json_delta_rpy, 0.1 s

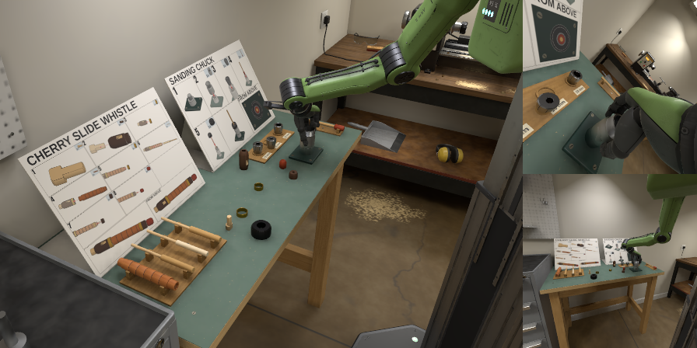R 281 -494 65, -19 4 -98, -54 -84 7, 47, tips 11 16 124, 25 79 126, 6 78 126, -10 43 56. Base. Camera 687 692 741, -18 -82 -55, -98 20 2

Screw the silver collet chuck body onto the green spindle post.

{"arm": {"position": {"x": 0.1, "y": -0.6, "z": -0.5}, "rotation": {"roll": 1.1, "pitch": -1.2, "yaw": 11.3}, "grip": 0.54, "thumb": {"thumb_x": 1.2, "thumb_y": 4.5, "thumb_z": 0.5}, "index": {"index_x": -0.5, "index_y": -4.4, "index_z": 0.4}, "middle": {"middle_x": 0.0, "middle_y": -5.2, "middle_z": 0.4}, "ring": {"ring_x": 0.0, "ring_y": -0.3, "ring_z": 3.4}}}
